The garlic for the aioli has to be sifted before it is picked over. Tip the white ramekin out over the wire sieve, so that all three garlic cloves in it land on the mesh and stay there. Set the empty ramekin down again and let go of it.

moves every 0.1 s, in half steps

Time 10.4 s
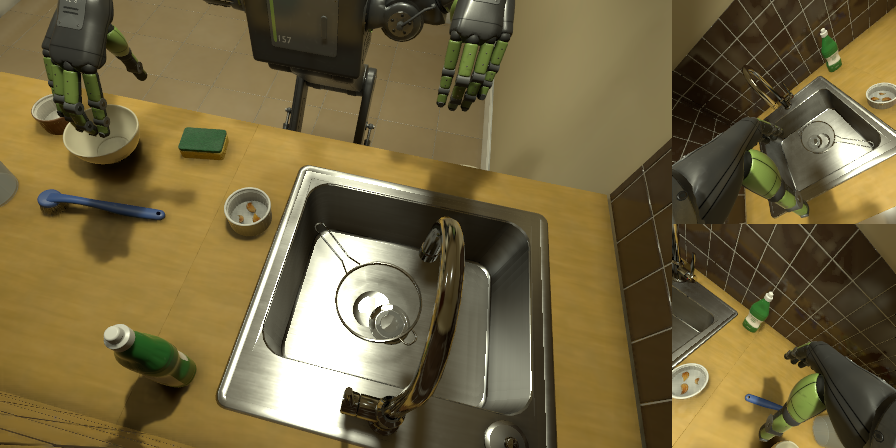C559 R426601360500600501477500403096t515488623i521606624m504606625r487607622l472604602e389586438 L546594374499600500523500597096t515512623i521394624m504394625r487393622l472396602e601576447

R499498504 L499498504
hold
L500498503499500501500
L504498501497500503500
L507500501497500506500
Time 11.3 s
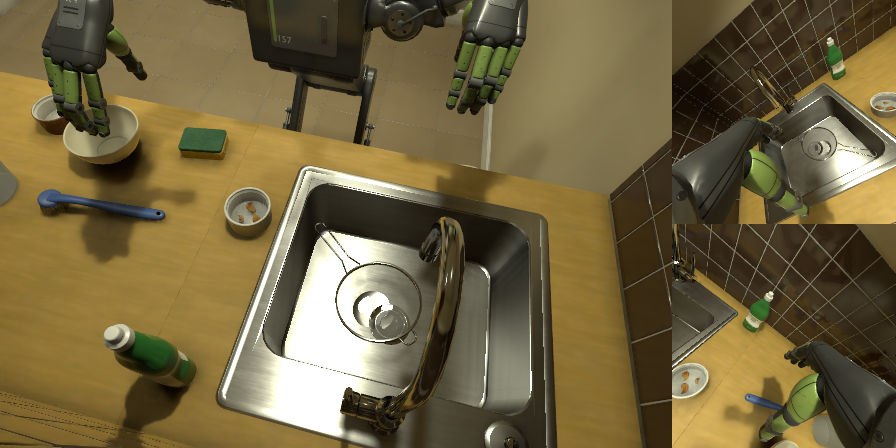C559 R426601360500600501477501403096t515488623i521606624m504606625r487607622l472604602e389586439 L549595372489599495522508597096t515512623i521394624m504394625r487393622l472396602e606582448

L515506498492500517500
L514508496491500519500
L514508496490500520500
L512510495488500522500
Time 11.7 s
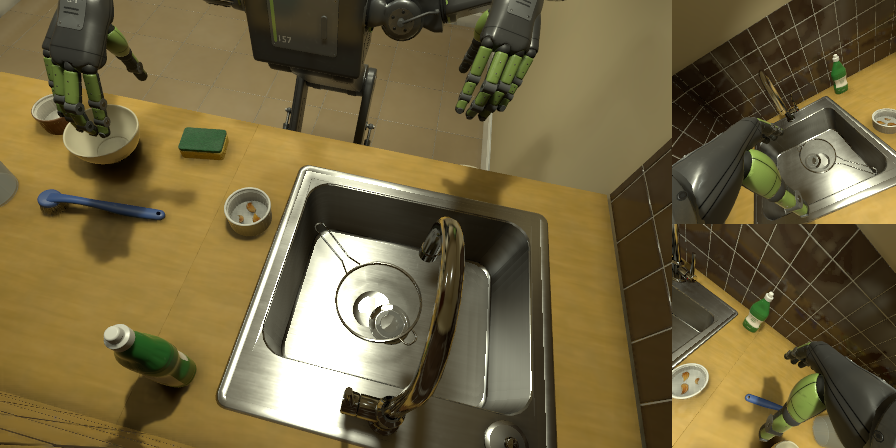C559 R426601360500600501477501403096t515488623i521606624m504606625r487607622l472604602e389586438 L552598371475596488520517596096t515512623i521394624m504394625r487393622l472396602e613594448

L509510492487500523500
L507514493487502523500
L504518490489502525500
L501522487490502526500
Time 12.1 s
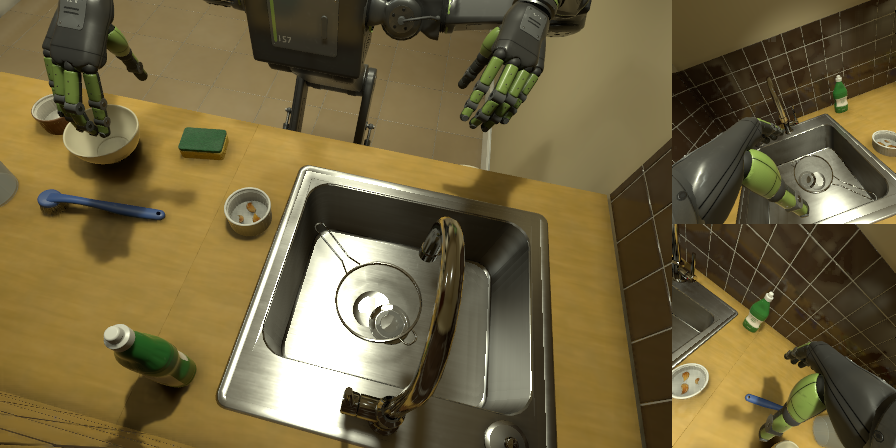C559 R426601360500600501477501403096t515488623i521606624m504606625r487607622l472604602e389586438 L554601367457588480516530594096t515512623i521394624m504394625r487393622l472396602e618611446

L493530483490504526500
L483540477494504524500e498592469
L472550472500506518500e486586458
L456552471502510513500e477572450
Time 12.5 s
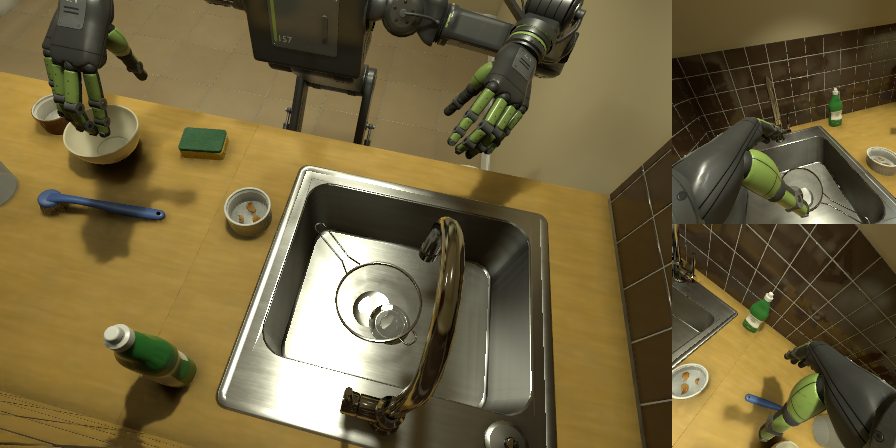C559 R426602360500600501477501403096t515488623i521606624m504606625r487607622l472604602e389586438 L549611362442579479514535593096t515512623i521394624m504394625r487393622l472396602e617631439

L442554472505512507500e473560449
L429548477504514501500e467548444
L417544482503516497500e460538437
L404540487500520494500e455530436
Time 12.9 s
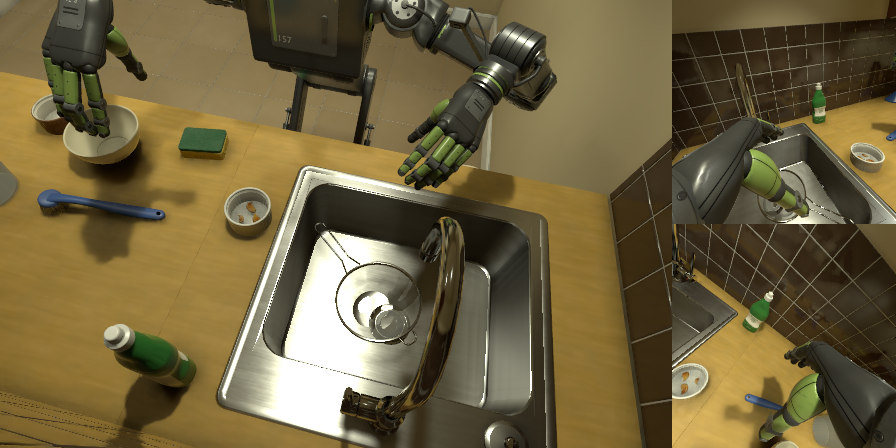C559 R426601360500600501477501403096t515488623i521606624m504606625r487607622l472604602e389586439 L533622356440579489525532591096t515512623i521394624m504394625r487393622l472396602e609642426

L393532493497522492500e451516432
L384526501495522488500e445508429
L379520510494524486500e439498430
L379516518489526482500e438486434
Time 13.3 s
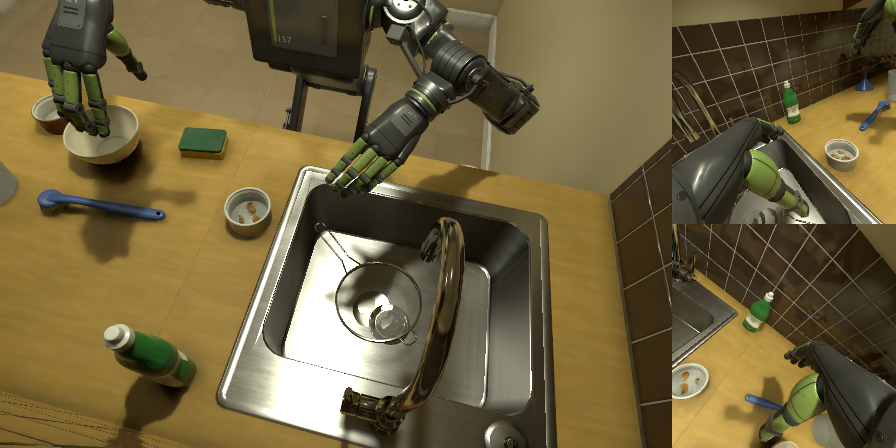C559 R426601360500600501477501403096t515488623i521606624m504606625r487607622l472604602e389586439 L507628357446584496544532584096t515512623i521394624m504394625r487393622l472396602e597644411

L380514526486526480500e434474436
L381512533483524477500e433468440
L387512539480524474500e433456446
L396514541477524472500e431450451
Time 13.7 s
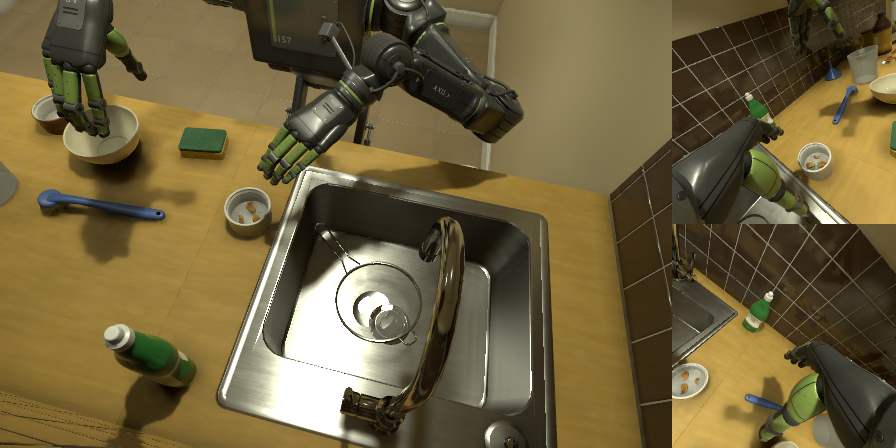C559 R426602360500600501477501403096t515488623i521606624m504606625r487607622l472604602e389586439 L483632363463593493565532569096t515512623i521394624m504394625r487393622l472396602e582636397

L406516542476522470500e434440460
L417516541473520470500e436438467
L430518539472518472500e438436477
L441520536470516470500e440434484
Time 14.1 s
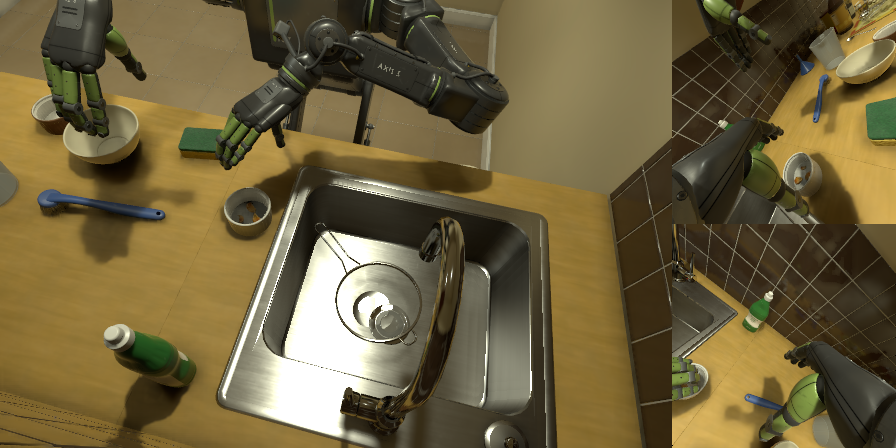C559 R426602360500600501477501403096t515488623i521606624m504606625r487607622l472604602e389586439 L466636371483596477581527552096t515512623i521394624m504394625r487393622l472396602e568622390

L452518530470514470500e444432490
L460518523470514470500e445434496
L471518517470512470500e448438501
L479516511470510473500e452444505
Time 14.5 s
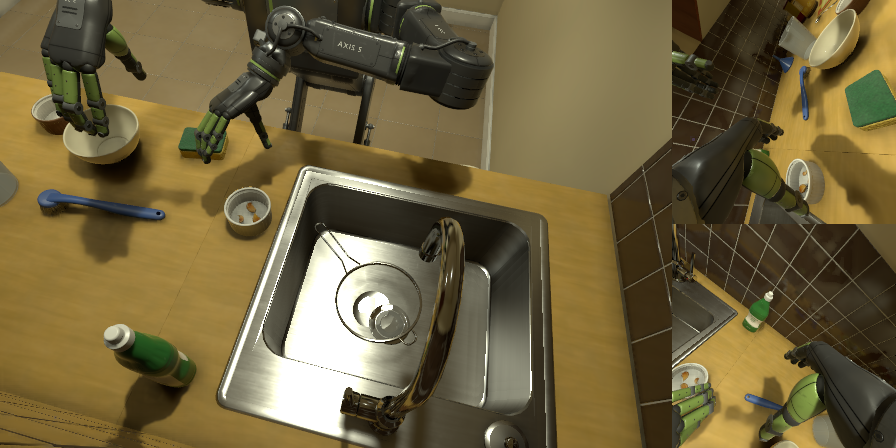C559 R426601360500600501477501403096t515488623i521606624m504606625r487607622l472604602e389586439 L458640375501590456591517538096t515512623i521394624m504394625r487393622l472396602e556608389

L486514506472508475500e457444509
L492512503473506476500e461446513
L496508499473504479500e465452515
L498506496476504481500e471460514
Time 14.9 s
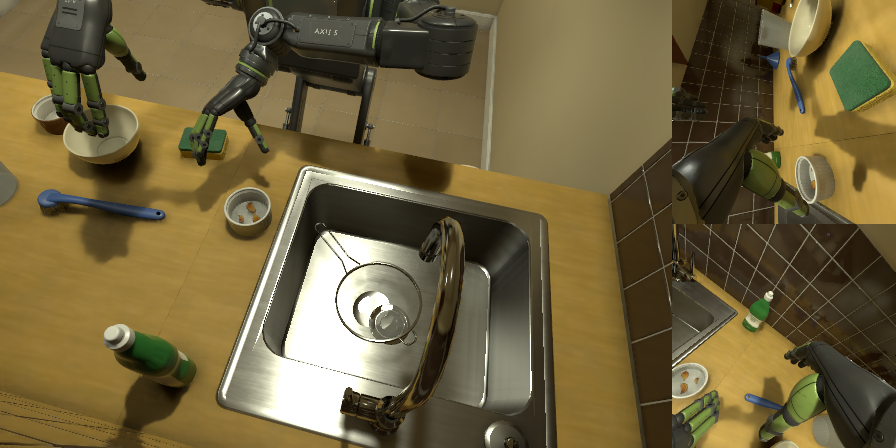C559 R425602360500600501477501403096t515488623i521606624m504606625r487607622l472604602e389586439 L457643374513579441594509532096t515512623i521394624m504394625r487393622l472396602e547596391

L503502494479504484500e474464514
L504500493481504485500e480470514
L504500496485502487500e481476512
L503500497490500491500
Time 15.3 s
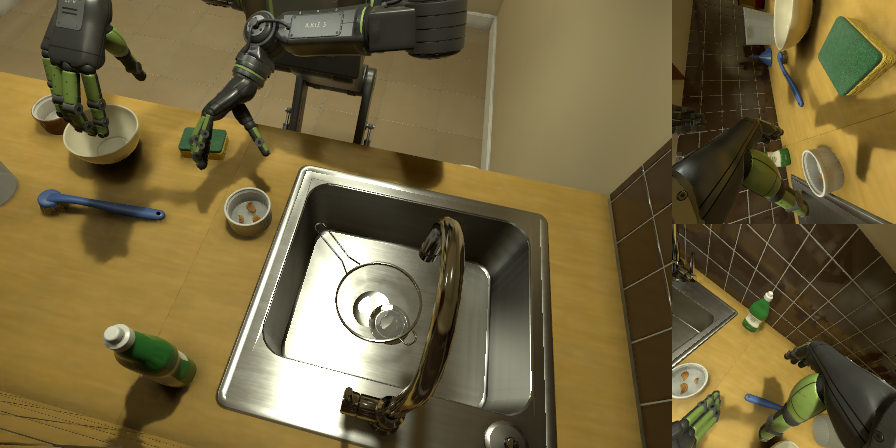C559 R425602360500600501477501403096t515488623i521606624m504606625r487607622l472604602e389586439 L457643372521567429596501529096t515512623i521394624m504394625r487393622l472396602e542589394

L504498496491500495500e491486508
L504498498494500495500
hold
hold
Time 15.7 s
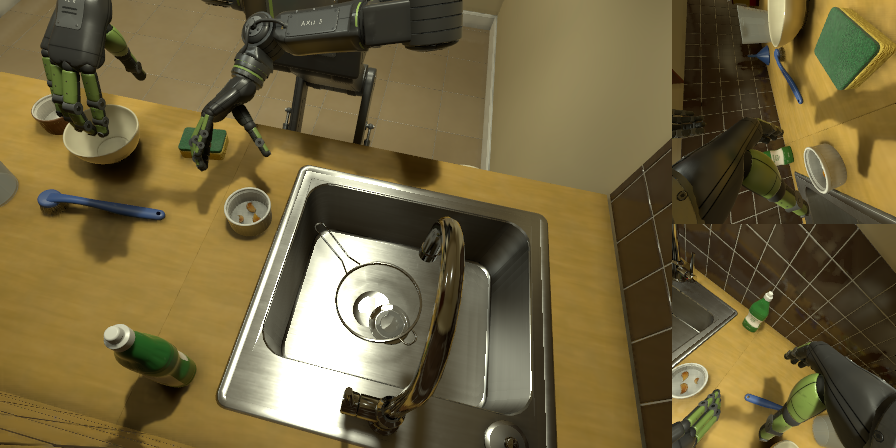C559 R425602360500600501477501403096t515488623i521606624m504606625r487607622l472604602e389586439 L457643371523564427596499529096t515512623i521394624m504394625r487393622l472396602e540587396

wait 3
L504496501
hold
L503496503
hold
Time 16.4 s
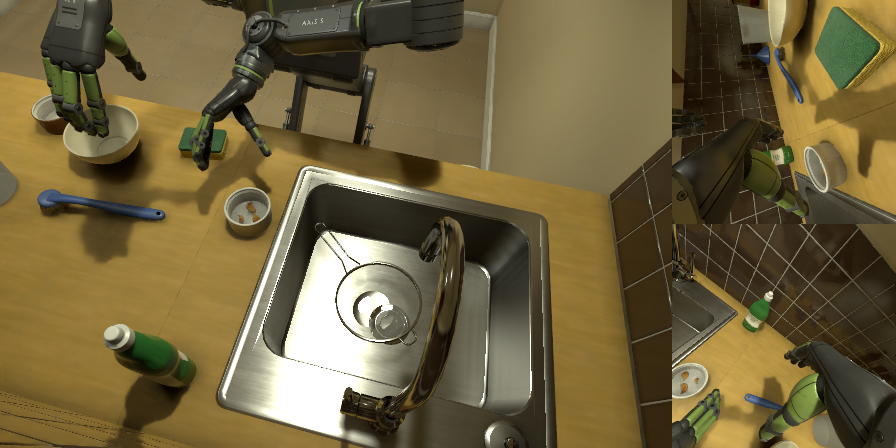C559 R425602360500600501477501403096t515488623i521606624m504606625r487607622l472604602e389586439 L458643371523564427596500529096t515512623i521394624m504394625r487393622l472396602e541587396

hold
L503512497
L505526491499502501500
L509542484
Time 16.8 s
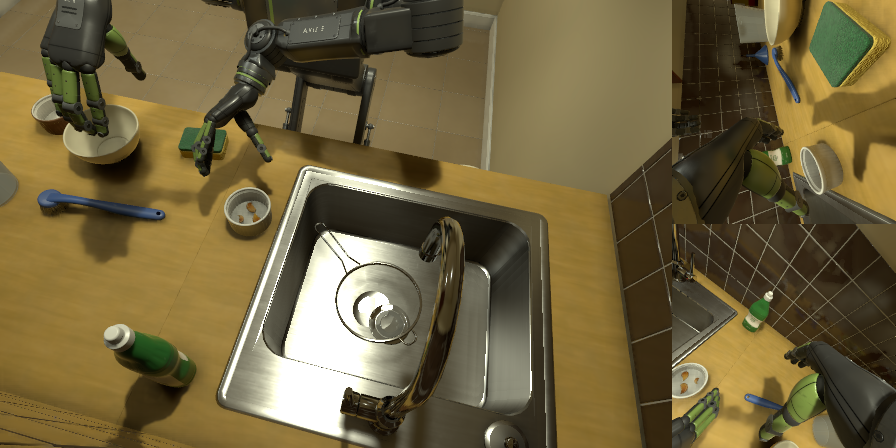C559 R425601360500600501477501403096t515488623i521606624m504606625r487607622l472604602e389586439 L458646370522564427596500529096t515512623i521394624m504394625r487393622l472396602e541589395

L510552477
L511558472e501534484
L511556470
L511550467
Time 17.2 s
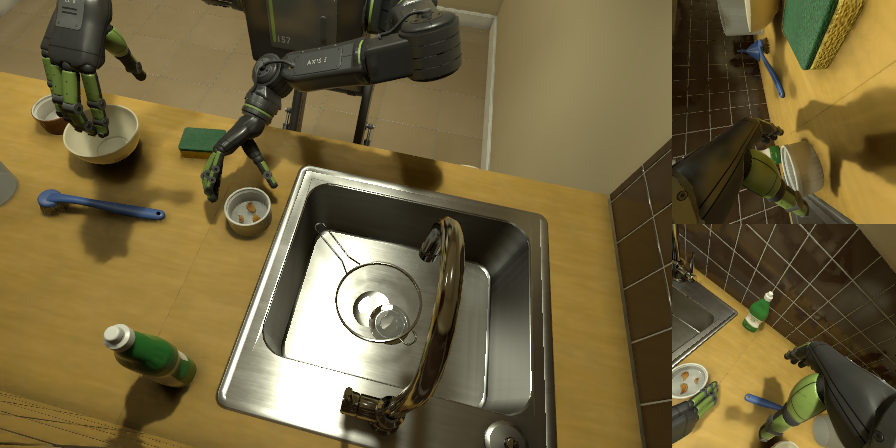C559 R425602360500600501477501403096t515488623i521606624m504606625r487607622l472604602e389586439 L460660363522564426596500529096t515512623i521394624m504394625r487393622l472396602e542596391

L512542465
L513528471
L510514480
L505506491
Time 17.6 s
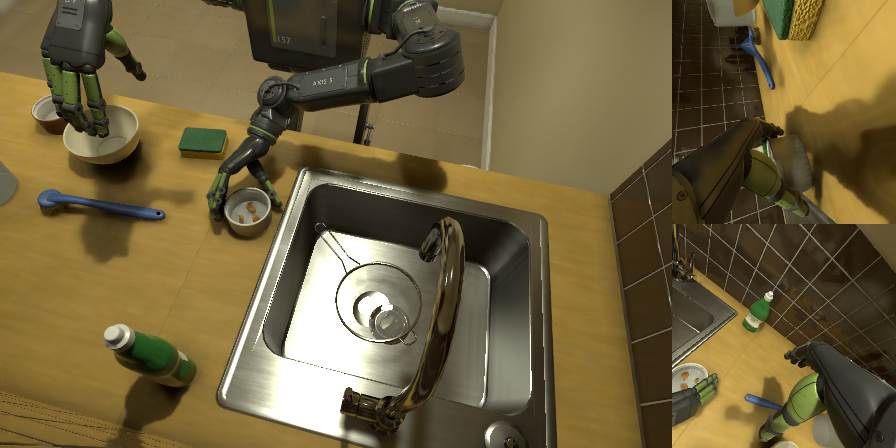C559 R426602360500600501477501403096t515488623i521606624m504606625r487607622l472604602e389586439 L462665357522564426596500529096t515512623i521394624m504394625r487393622l472396602e544602389

hold
L501498501
L501496501
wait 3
L499496501
hold
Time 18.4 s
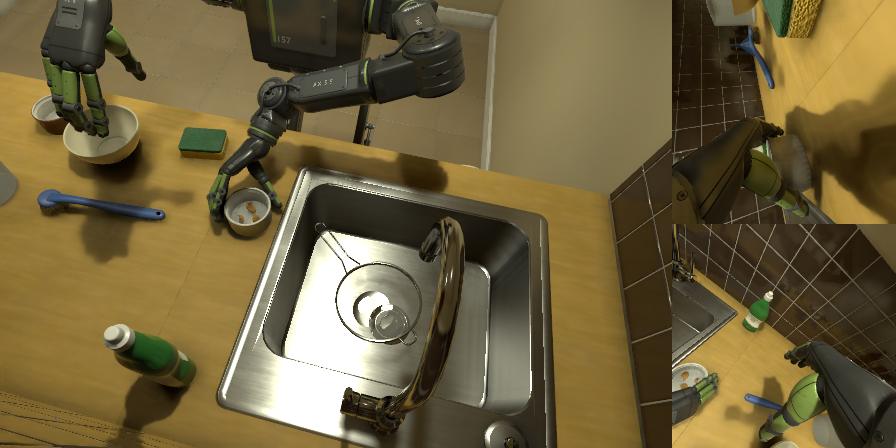C559 R425602360500600501477501403096t515488623i521606624m504606625r487607622l472604602e389586439 L462665357522564426596500529096t515512623i521394624m504394625r487393622l472396602e544602389

hold
hold
Lt500489501i500511501m500512500r500512500l500509504
hold
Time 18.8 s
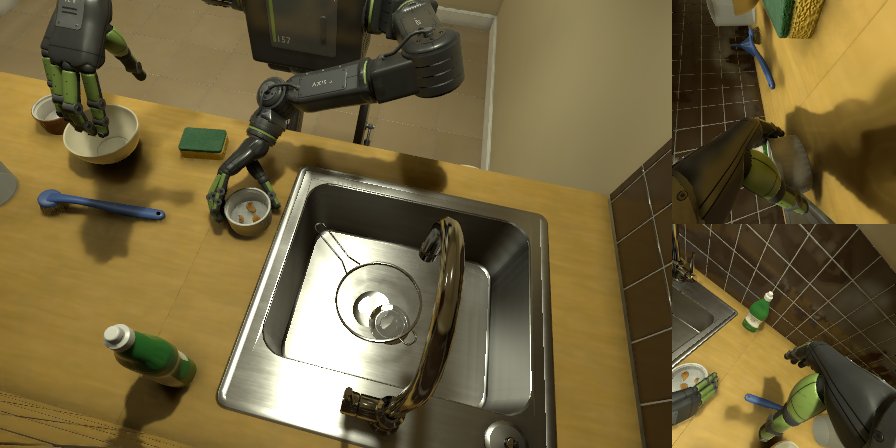C559 R425602360500600501477501403096t515488623i521606624m504606625r487607622l472604602e389586439 L462665357522564426596500529090t515506624i521401626m504400625r488400622l472401605e544602389

Lt500488501i500512500m500512500r500511500l500507503
Lt500494501i500501500m500499500l500503502
Lt500477501i500509501m500503500
Lt502458498i499519502m500508500r500505500
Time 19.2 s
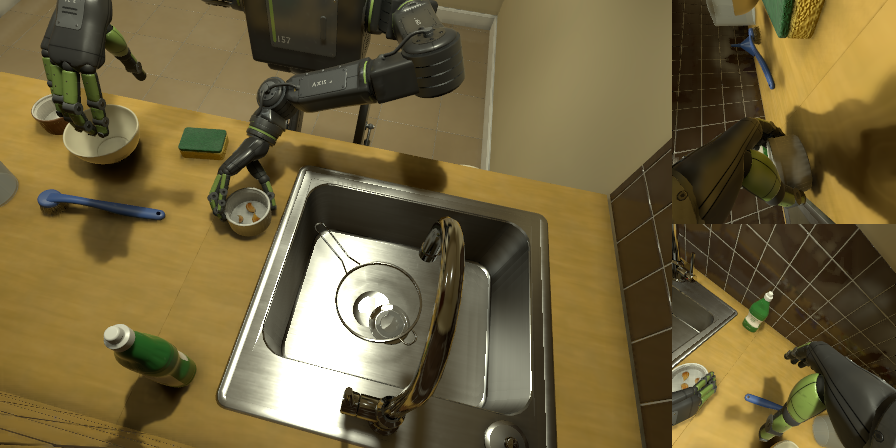C559 R426602360500600501477501403096t515488623i521606624m504606625r487607622l472604602e389586439 L462665357522564426596500529081t515501625i521405625m504404625r487405622l472405607e544602389

Lt503451494i499525501m500512500r500507500
L501498501i499526501
L504488501t502453492i499528499m500515499r501509501l501502501
L508470497500498500500
L525456490500492500500e522468512
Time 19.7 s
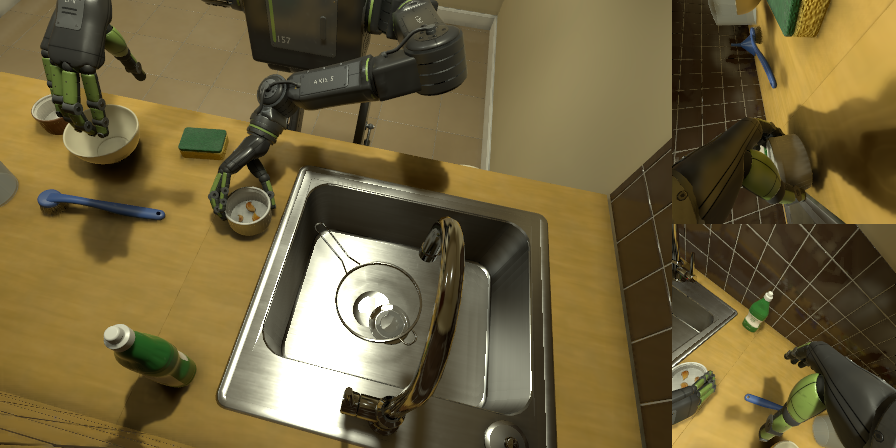C559 R425602360500600501477501403096t515488623i521606624m504606625r487607622l472604602e389586439 L462664357522564427596500529079t517498625i521405626m503404626r487405622l472407608e545600390

L551450479500484500500
L572460468501476501500
L584476460503472503500
L586490458507472504500t499453491m502514499e553498510
